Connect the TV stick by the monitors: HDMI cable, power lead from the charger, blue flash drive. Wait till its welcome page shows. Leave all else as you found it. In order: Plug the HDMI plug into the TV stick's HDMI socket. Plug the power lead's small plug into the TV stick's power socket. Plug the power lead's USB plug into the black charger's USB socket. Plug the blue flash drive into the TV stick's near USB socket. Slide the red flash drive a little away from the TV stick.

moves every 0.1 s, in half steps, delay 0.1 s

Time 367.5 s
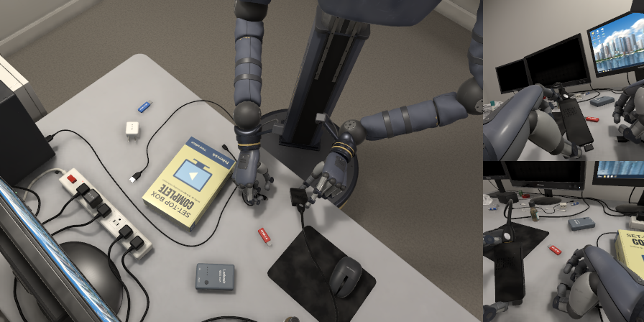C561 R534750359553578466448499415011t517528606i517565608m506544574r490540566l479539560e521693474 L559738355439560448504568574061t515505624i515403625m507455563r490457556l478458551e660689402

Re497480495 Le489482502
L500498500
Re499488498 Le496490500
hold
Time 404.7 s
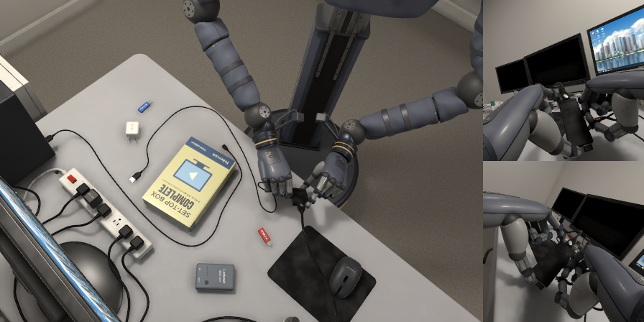C561 R547744357525585453517449416000t517534607i519555609m507543568r490542560l479541554e488679457 L559738355440561448504567574061t514505624i515403625m507455563r490457556l478458551e657684403

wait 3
Lt503466501
hold
hold
R501500502499504498500
R500502504500506496500
hold
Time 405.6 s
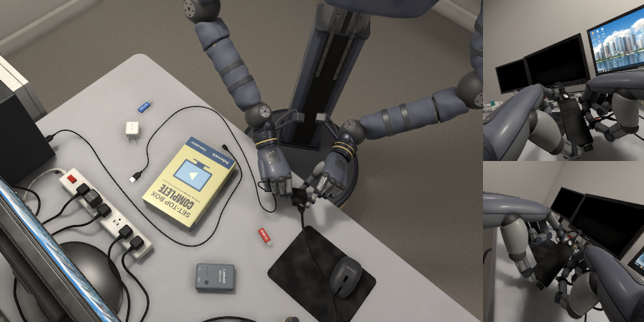C561 R547744357525584452514448416000t517534607i519555609m507543568r490542560l479541554e489679458 L559738355440561448504567574061t515505624i515403625m507455563r490457556l478458551e657684403

R501502502t501503498
R501502502l500500501
hold
Rr500499501
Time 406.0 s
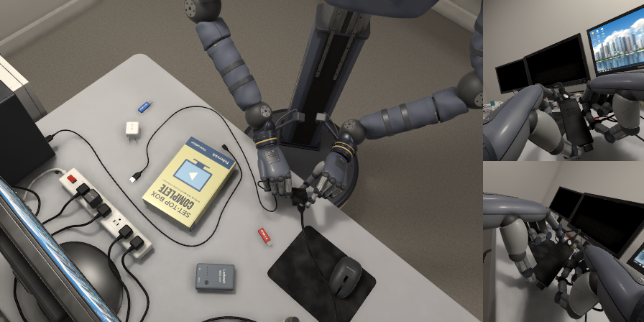C561 R547744358526584452513448416000t518534607i519555609m507543568r490542560l479541555e489680458 L559738355440561448504567574061t515505624i515403625m507455563r490457556l478458551e657684403

R501498497
hold
R500496496
hold
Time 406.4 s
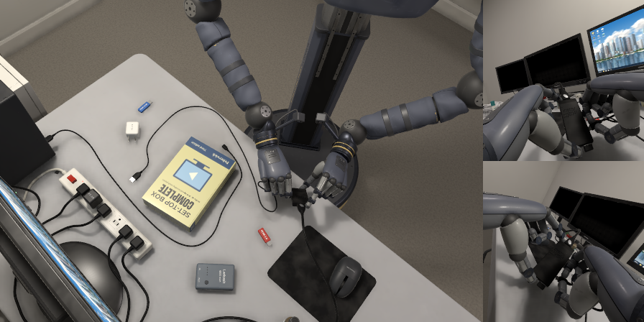C561 R547744357526584452513448416000t518534607i519554609m507543568r490541561l478541555e489680458 L559738355440561448504567574061t515505624i515403625m507455563r490457556l478458551e657684403

R501496497
hold
hold
Rt500504498i501496498
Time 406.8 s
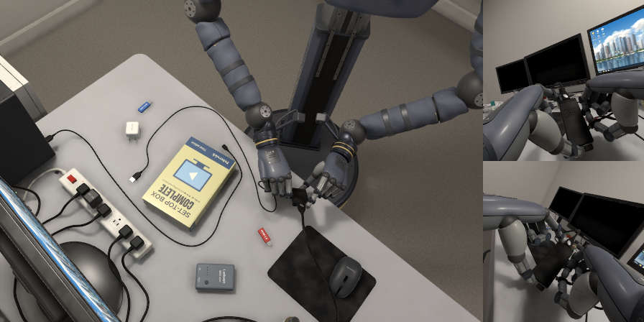C561 R547744357526584452513448416000t518534607i519554609m507543568r490541561l478541555e489680457 L559738355440560448504567574061t515505624i514403625m507455563r490457556l478458551e657684403

Rm500501499r500501499l500500499
Rt500505498i501495497m500501498r500501498
Rt501504499i501496498
Rm499500500
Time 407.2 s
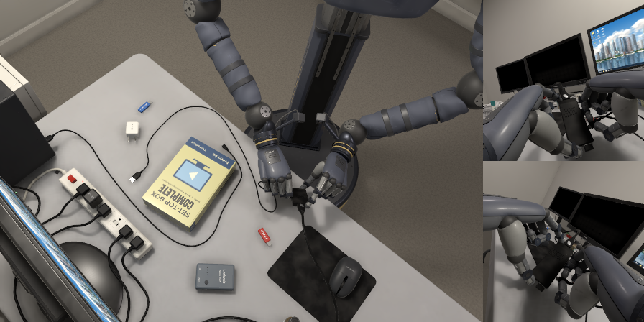C561 R547744357526584452513448416000t517534607i519554609m507544566r490542559l478541554e489680457 L559738355440560448504567574061t515505624i514403625m507455563r490457556l478458551e657684403

Rm500500501r500500501
R503500501i500497498
hold
hold
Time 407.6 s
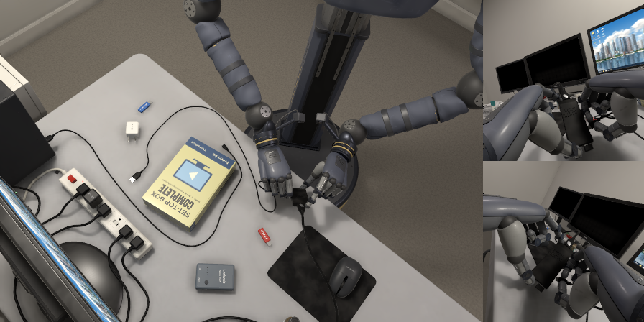C561 R547744357526584452513448416001t517534607i519554608m507544567r490542560l478541554e489680457 L559738355440561448504567574061t515505624i514403625m507455563r490457556l478458551e657684403

Rt501505497i501496498
Rt501506497r500500499
R500500500i501495497m500500499r500500498l501500499
R498500501t501507497m500500497r500501497l500501498
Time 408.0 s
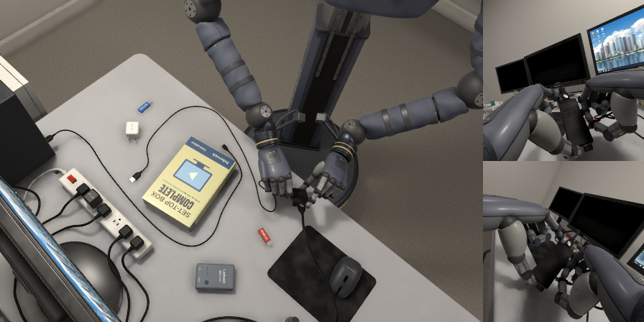C561 R547744357526584452513448416000t517534607i519554609m507544567r490542559l478541554e489680457 L559738355440561448504567574061t515505624i514403625m507455563r490457556l478458551e657684403

R496500500499500498500t501507496
R494500499499496494500t501506497m500501498l500501498
R494502499501490490500t501505497i501497498l501500500
R496504498503486486500t501504498m500500502r500499501l501499501 Lt500467500
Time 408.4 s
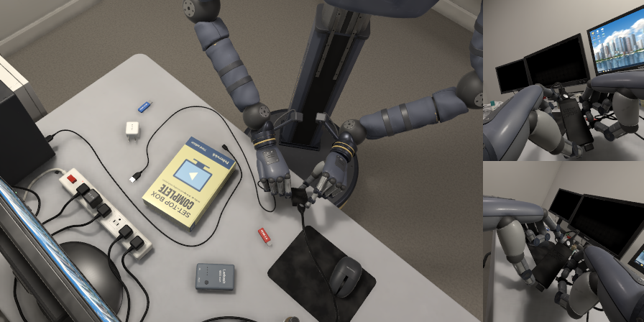C561 R547744357529583453514447416001t518534607i519554608m507545564r490543557l478542552e488679457 L559738355440560448504567574061t516505624i514403625m507455563r490457556l478458551e657684403

R497504499504486483500r500499502l500499502
R497502499503490489500m500499503r500499502l500499502
R498500501501494494500r500500502
hold
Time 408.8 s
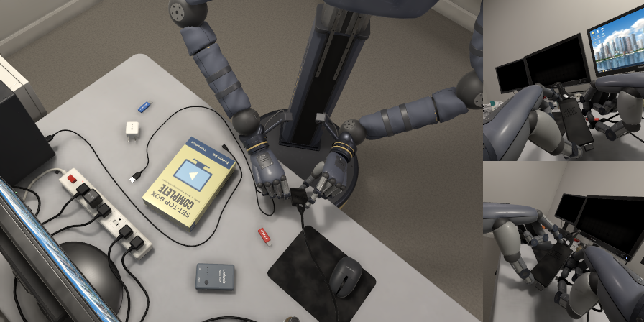C561 R546744357541581457517447417000t518534607i519554608m507544567r490542559l478540554e480674448 L559738355440561448504567574061t515505624i515403625m507455563r490457556l478458551e657684403

hold
hold
hold
R501502497503492489500
R500504496506482480500
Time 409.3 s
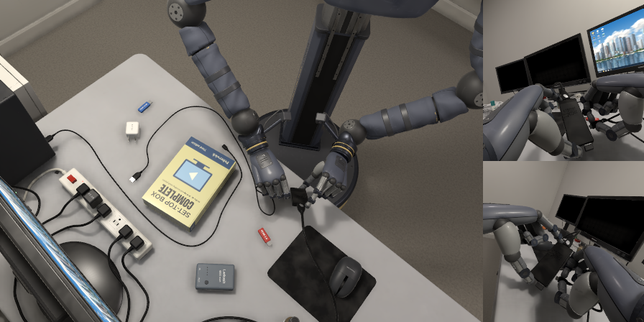C561 R547744357541581457517447417000t518534607i519554608m507544567r490542560l478540554e480674447 L559738355440561448504567574061t515505624i515403625m507455563r490457556l478458551e657684403

R493504493507480477500
R496506493507478477500
R498506497506478475500
R501504497506480475500
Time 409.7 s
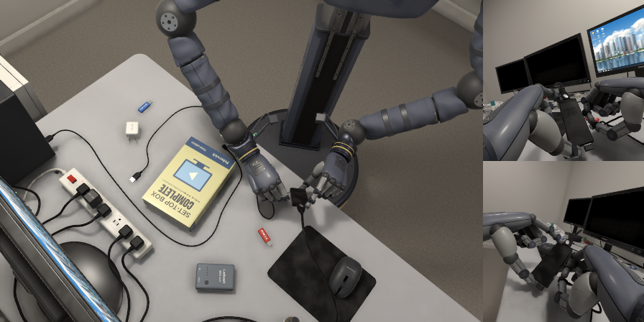C561 R547745356559574468520448417000t518534607i519554608m507544567r490542560l478540554e475667431 L559738355440561448504567574061t515505624i515403625m507455563r490457556l478458551e657684403

R502502499505484482500
R501500497504488488500
hold
Lt499467500
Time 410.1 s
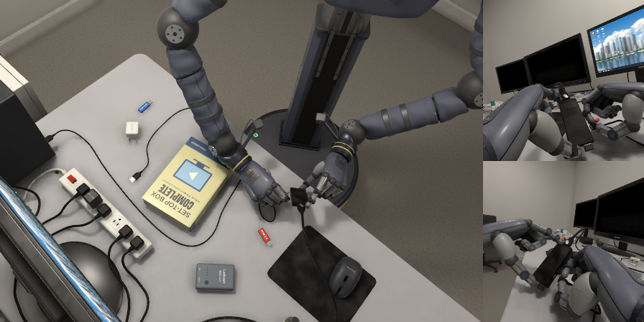C561 R547745356573565479523447418000t518534607i519554608m507544567r490542560l478540554e478665421 L559738355440561448504567574061t515505624i515403625m507455563r490457556l478458551e657684403

R501500502500500500500
hold
hold
R498500501504510510500
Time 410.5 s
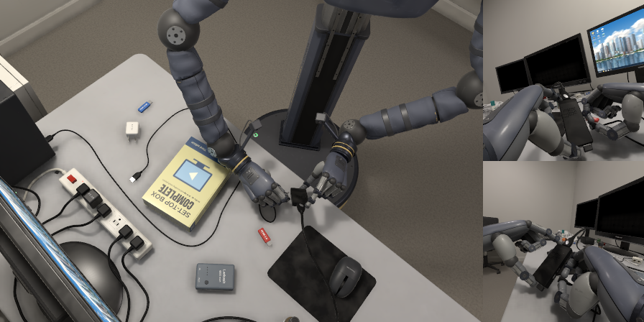C561 R547745356573565479524447418000t518534607i519554608m507544567r490542560l478540554e478665421 L559738355440560448504567574061t514505624i515403625m507455563r490457556l478458551e657684403

R498500501507520519500 Lt502467501
R498498504508524524500
R498496504508522524500
R499496503507518519500
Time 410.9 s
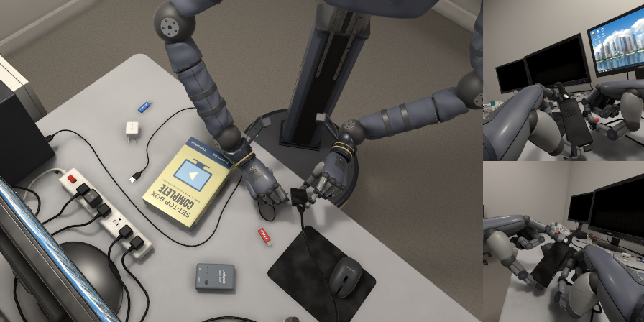C561 R547746356562574474519453414000t518534607i519554608m507544567r490542560l478540554e475666429 L559738355440561448504567574061t514505624i515403625m507455563r490457556l478458551e657684403

R501498502505512516500e510522553
R504500500505510516500e527534558
R503498501504510514500e542542575
R504490502500508507500
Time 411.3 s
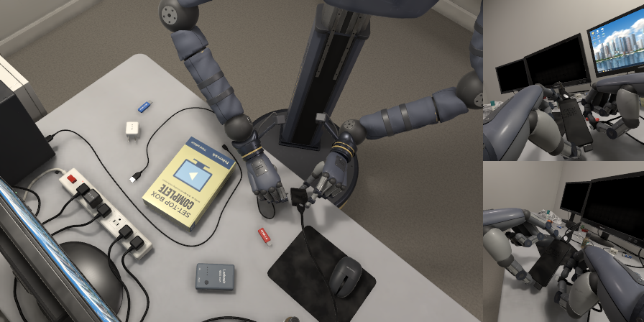C561 R546746356549583472515460409000t518534607i519554608m507544567r490542560l478540554e477671442 L559738355440561448504567574061t514505624i515403625m507455563r490457556l478458551e657684403

R502490499498506508500
R496500498504508514500e471474457
R494506499507510515500
R498504504507510512500t500505497
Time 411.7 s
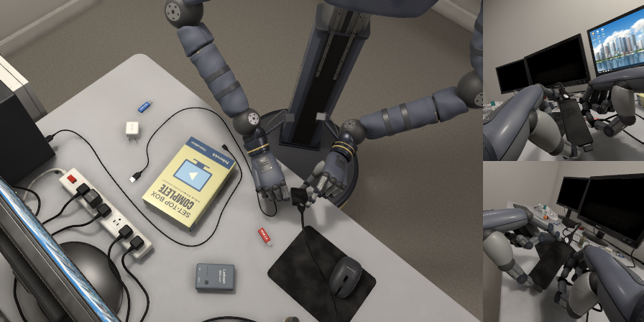C561 R546745357541586471513463408000t518534607i519554608m507544567r490542560l478540554e478672444 L559738355440560448504567574061t514505624i515403625m507455563r490457556l478458551e657684403

R500500504506510513500t500504498i500497499
R502498503504510514500
R504498502502508511500m500500501l500500501 Lt503466501
R504500500499506506500
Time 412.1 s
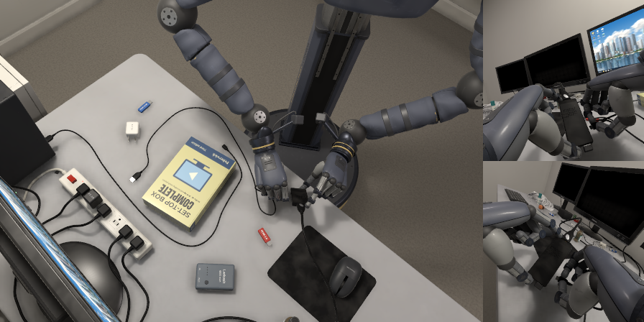C561 R546745357529591472508468406000t518534607i519555609m507544567r490542560l478540554e475669437 L559738355440560448504567574061t514505624i515403625m507455563r490457556l478458551e657684403

R503500501499502503500
hold
hold
hold
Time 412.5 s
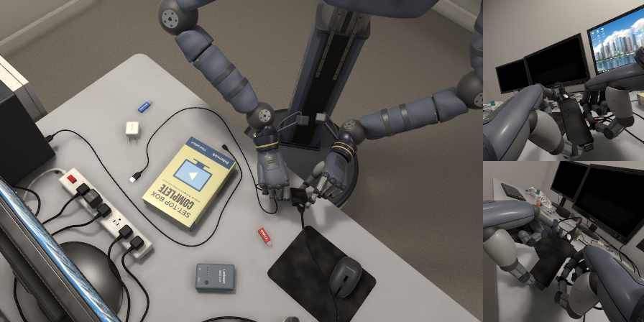C561 R546745357527592471508468406000t518534607i519555609m507544568r490542560l478540555e476669437 L559738355440560448504567574061t515505624i515403625m507455563r490457556l478458551e657684403

R502500499
R504500500499498503500
hold
R504498500
hold
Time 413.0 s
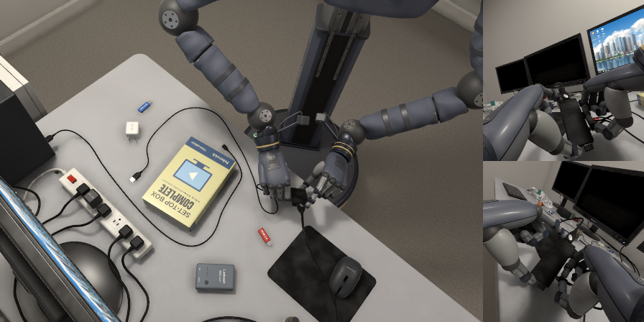C561 R547745357526592471509468406000t518534607i519555609m507544568r490542560l478540555e476670437 L559738355440560448504567574061t515505624i515403625m507455563r490457556l478458551e657684403

hold
R502498499
hold
R502498499
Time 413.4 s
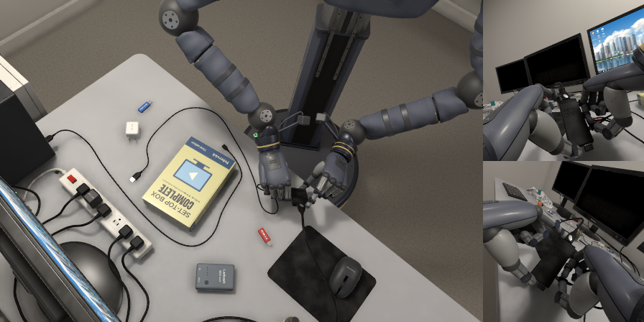C561 R547745357526592471509468406000t518534607i519555609m507544568r490542560l478540555e476669436 L559738355440561448504567574061t515505624i515403625m507455563r490457556l478458551e657684403

R502498499
R502498499
R501498497
hold
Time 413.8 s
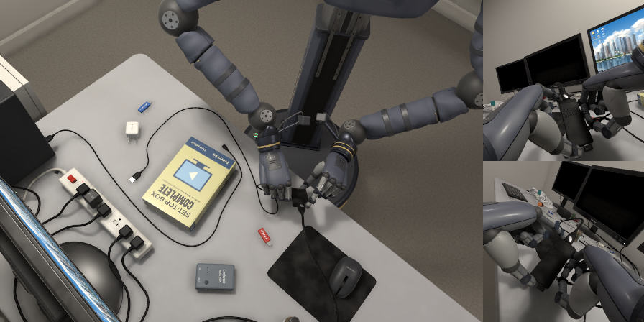C561 R547745357526592471509468406000t517534607i519555609m507544568r490542560l478540555e476669436 L559738355440561448504567574061t515505624i514403625m507455563r490457556l478458551e657684403

R500498500 Lt500467500
hold
hold
hold
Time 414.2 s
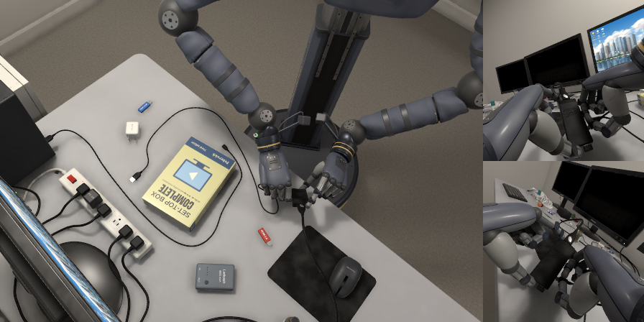C561 R547744357526592471509468406000t517534607i519554609m507544568r490542560l478540555e476669436 L559738355440560448504567574061t514505624i514403625m507455563r490457556l478458551e657684403

R500500500501502497500
R501502502
R501502502499504498500
R503500501499506498500
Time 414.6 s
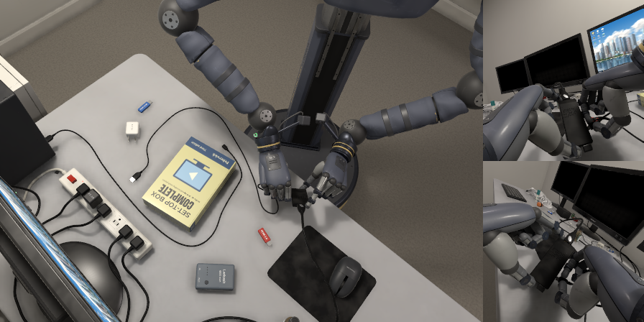C561 R547745357527592471507468406000t517534607i519554609m507544568r490542560l478540555e476670437 L559738355440561448504567574061t514505624i515403625m507455563r490457556l478458551e657684403

hold
R503500501501504497500 Lt502467501
R501500502
R501500502500502500500
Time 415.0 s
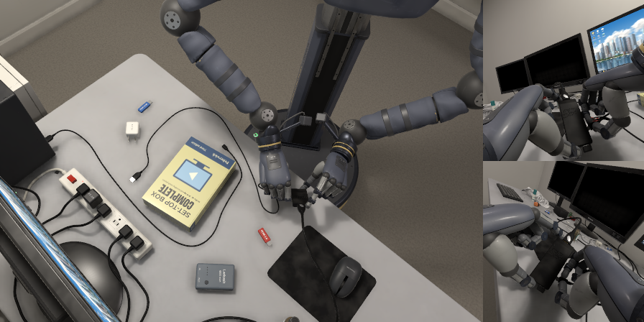C561 R548745357527591470503468405000t517534607i519554609m507544568r490542560l478540555e477671438 L559738355440561448504567574061t513505624i515403625m507455563r490457556l478458551e657684403

Ri501497498
hold
Lt504466501
R497498499
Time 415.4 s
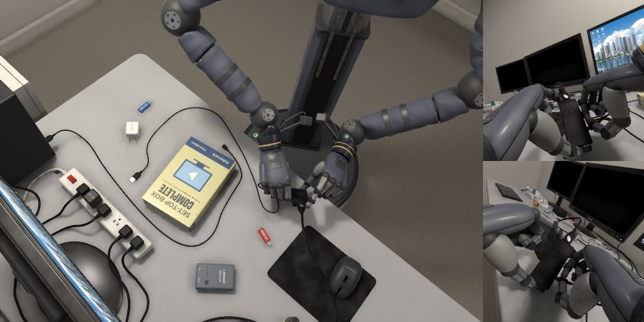C561 R548745357527591470503468405000t517534607i519554609m507544568r490542560l478540555e477671438 L559738355440561448504567574061t513505624i515403625m507455563r490457556l478458551e657684403

R493498500499498498500
R491500501500494488500
R492504498501490478500
R493504497500488474500
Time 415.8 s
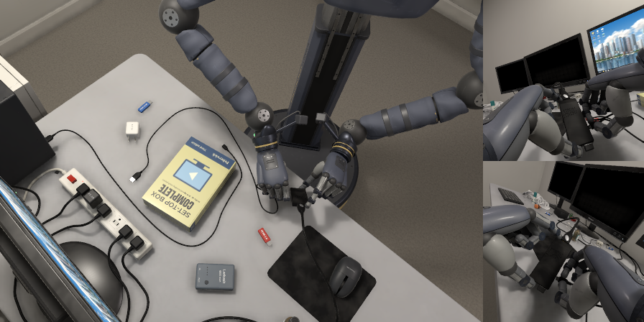C561 R547745357533589470504467406000t518534607i519554609m507544568r490542560l478540555e476670439 L559738355440560448504567574061t516505624i514403625m507455563r490457556l478458551e657684403

R501502497501486471500 Lt500466500
R508498495498486475500
R498504501501490483500e586560585
R491510508503494486500t501504498i500496498
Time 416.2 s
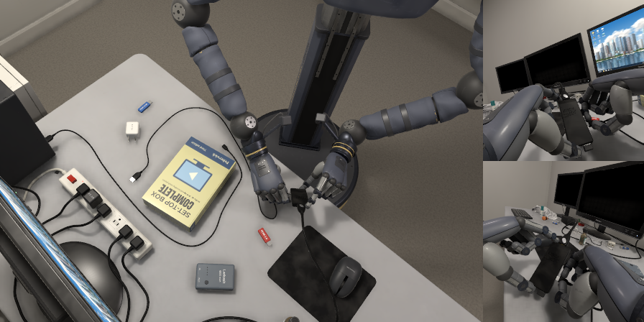C561 R547745356554581476508467406000t518534607i519554609m507544568r490542560l478540555e487679454 L559738355440561448504567574061t515505624i515403625m507455563r490457556l478458551e657684403

R492506503500494486500i500497498m500500499
R496504498497488481500
R500504496497484476500
R502502496499484479500
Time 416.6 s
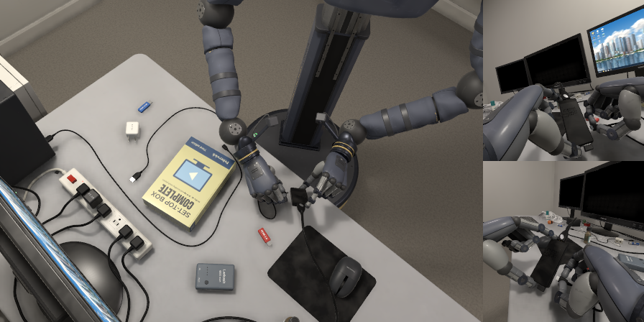C561 R547746357567572480510465407000t518534607i519554608m507544567r490542560l478540555e500685457 L559738355440561448504567574061t515505624i515403625m507455563r490457556l478458551e657684403

R502500496499488487500
R501500497499494494500
hold
hold
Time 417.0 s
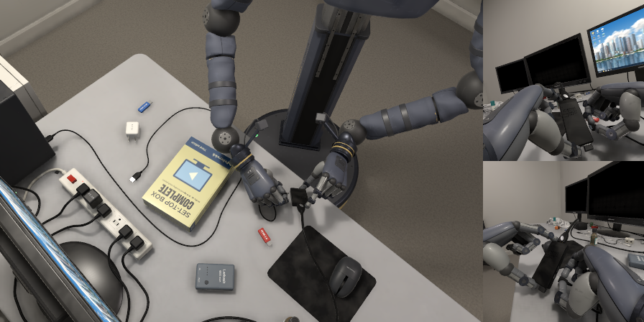C561 R547746356572567484513463408000t518534607i519554608m507544567r490542560l478540555e501686454 L559738355440561448504567574061t515505624i515403625m507455563r490457556l478458551e657684403

hold
R503498501498500501500
R503498501497500502500
R503498501
R504498500
